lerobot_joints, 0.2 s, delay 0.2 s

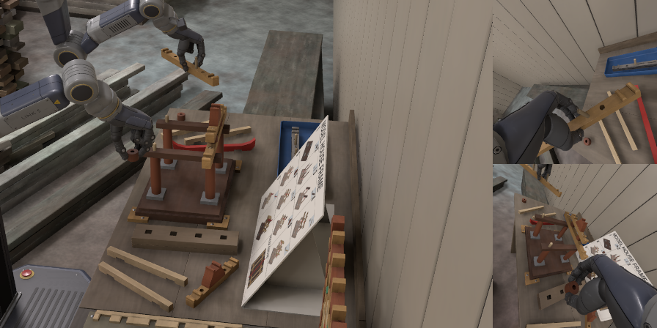R joints 74 43 -73 107 63 -81 -27, 440 -230 248, 0 0 -100, 70 72 0, 18, tips 16 29 124, 24 62 125, 6 63 125, -10 43 56, -22 42 51. L joints 49 20 -46 107 -10 -93 42, 471 330 218, 1 -1 -100, -70 -71 0, 17, tips 14 -30 124, 24 -61 125, 6 -62 125, -10 -43 56, -22 -42 51. Torso joints 703. Base. Camera 811 -1498 1026, -8 85 -52, 99 11 3
{"right_j1.pos": 74.2, "right_j2.pos": 43.0, "right_j3.pos": -73.2, "right_j4.pos": 107.4, "right_j5.pos": 63.1, "right_j6.pos": -81.1, "right_j7.pos": -27.5, "right_grip.pos": 19, "right_thumb_x.pos": 15.9, "right_thumb_y.pos": 28.9, "right_thumb_z.pos": 124.1, "right_index_x.pos": 23.6, "right_index_y.pos": 61.7, "right_index_z.pos": 125.2, "right_middle_x.pos": 6.3, "right_middle_y.pos": 62.7, "right_middle_z.pos": 124.9, "right_ring_x.pos": -9.8, "right_ring_y.pos": 42.8, "right_ring_z.pos": 56.0, "right_little_x.pos": -22.1, "right_little_y.pos": 41.9, "right_little_z.pos": 51.1, "left_j1.pos": 48.5, "left_j2.pos": 20.2, "left_j3.pos": -46.5, "left_j4.pos": 107.1, "left_j5.pos": -10.4, "left_j6.pos": -93.4, "left_j7.pos": 42.2, "left_grip.pos": 18, "left_thumb_x.pos": 14.2, "left_thumb_y.pos": -29.5, "left_thumb_z.pos": 124.0, "left_index_x.pos": 24.0, "left_index_y.pos": -61.3, "left_index_z.pos": 125.0, "left_middle_x.pos": 6.3, "left_middle_y.pos": -62.3, "left_middle_z.pos": 124.9, "left_ring_x.pos": -10.3, "left_ring_y.pos": -43.0, "left_ring_z.pos": 56.1, "left_little_x.pos": -22.2, "left_little_y.pos": -42.2, "left_little_z.pos": 50.8, "t1.pos": 703.4, "forward.pos": 0.0, "left.pos": 0.0, "turn_left.pos": 0.0}

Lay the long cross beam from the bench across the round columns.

{"right_j1.pos": 74.3, "right_j2.pos": 43.0, "right_j3.pos": -73.2, "right_j4.pos": 107.5, "right_j5.pos": 63.1, "right_j6.pos": -81.1, "right_j7.pos": -27.5, "right_grip.pos": 4, "right_thumb_x.pos": 15.9, "right_thumb_y.pos": 37.9, "right_thumb_z.pos": 122.1, "right_index_x.pos": 23.1, "right_index_y.pos": 58.4, "right_index_z.pos": 124.0, "right_middle_x.pos": 6.0, "right_middle_y.pos": 58.9, "right_middle_z.pos": 123.7, "right_ring_x.pos": -9.9, "right_ring_y.pos": 43.1, "right_ring_z.pos": 56.5, "right_little_x.pos": -21.4, "right_little_y.pos": 41.1, "right_little_z.pos": 51.7, "left_j1.pos": 47.6, "left_j2.pos": 19.9, "left_j3.pos": -46.9, "left_j4.pos": 107.8, "left_j5.pos": -10.7, "left_j6.pos": -94.0, "left_j7.pos": 42.3, "left_grip.pos": 3, "left_thumb_x.pos": 16.0, "left_thumb_y.pos": -43.6, "left_thumb_z.pos": 120.0, "left_index_x.pos": 22.7, "left_index_y.pos": -53.8, "left_index_z.pos": 122.5, "left_middle_x.pos": 6.1, "left_middle_y.pos": -56.5, "left_middle_z.pos": 122.0, "left_ring_x.pos": -10.7, "left_ring_y.pos": -42.5, "left_ring_z.pos": 55.9, "left_little_x.pos": -21.8, "left_little_y.pos": -42.2, "left_little_z.pos": 50.7, "t1.pos": 703.4, "forward.pos": 0.3, "left.pos": 0.0, "turn_left.pos": 0.0}
